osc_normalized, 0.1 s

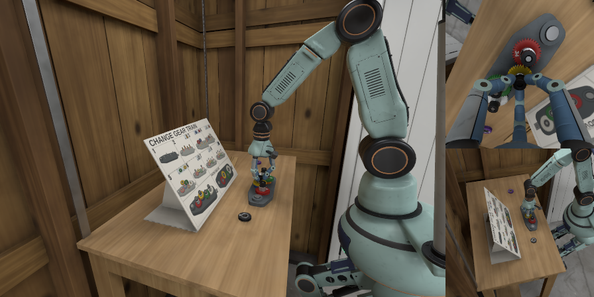R 334 -35 64, 0 0 -100, 99 17 0, 17, tips 0 -16 147, 14 9 146, -14 8 146. Base. Camera 215 714 404, 33 -90 -29, -94 -33 -2

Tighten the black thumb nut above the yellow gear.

[-0.002, -0.001, -0.005, 0.001, 0.000, -0.333, 0.97, 0.000, 0.000, 0.000, 0.000, 0.000, 0.000, 0.000, 0.000, 0.000, 0.000, 0.000, 0.000]
